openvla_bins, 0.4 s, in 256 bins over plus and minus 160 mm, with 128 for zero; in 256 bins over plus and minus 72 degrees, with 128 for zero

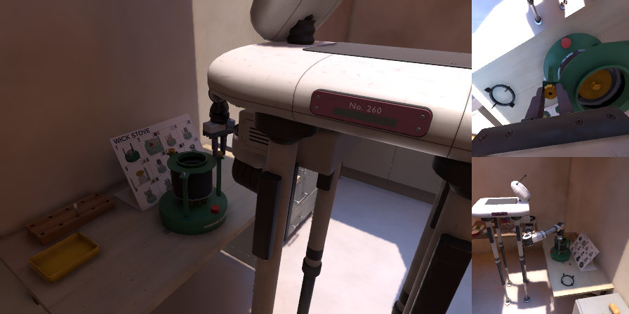R -61 -16 1131, -3 90 44, -77 26 -59, 23. Base. Camera 725, 3 -90 -44

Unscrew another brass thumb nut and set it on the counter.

128 125 127 129 97 113 0 128 128 128
